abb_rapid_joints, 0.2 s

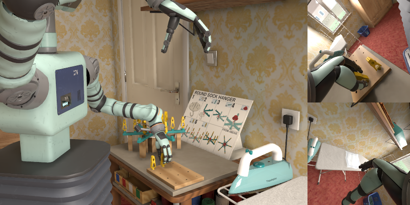R joints 122 69 -79 107 -118 102 -146, 453 -147 538, 0 0 -100, 100 0 0, 81, tips 13 -10 103, 18 89 104, 3 90 105. L joints -15 52 -4 118 85 -65 -16, 306 322 64, 0 0 -100, -68 73 0, 21, tips 13 -22 105, 18 -56 105, 3 -56 105. Torso joints 335. Base. Camera 534 -905 567, -20 96 -20, 98 20 -3
T_ROB_R: MoveAbsJ [121.6,69.1,-78.9,106.8,-118.2,101.8,-146.3], vmax, fine, tool0;
T_ROB_R: g_MoveTo 80.6;
T_ROB_R: Set_thumb [12.6,-10.3,103.3];
T_ROB_R: Set_index [17.8,89.0,104.3];
T_ROB_R: Set_middle [3.4,89.6,105.3];
T_ROB_L: MoveAbsJ [-15.3,52.2,-4.1,118.0,84.8,-65.0,-15.8], vmax, fine, tool0;
T_ROB_L: g_MoveTo 21.5;
T_ROB_L: Set_thumb [12.6,-22.2,104.8];
T_ROB_L: Set_index [17.7,-56.2,104.9];
T_ROB_L: Set_middle [3.3,-56.3,105.1];
Set_torso [334.8];
Set_base [0.0,0.0,0.0];

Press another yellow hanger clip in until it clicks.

T_ROB_L: MoveAbsJ [-15.7,52.2,-4.0,118.1,84.8,-64.9,-16.0], vmax, fine, tool0;
T_ROB_L: g_MoveTo 13.6;
T_ROB_L: Set_thumb [12.6,-29.2,103.8];
T_ROB_L: Set_index [17.7,-52.2,104.9];
T_ROB_L: Set_middle [3.3,-51.4,105.1];
Set_base [0.1,0.0,0.0];
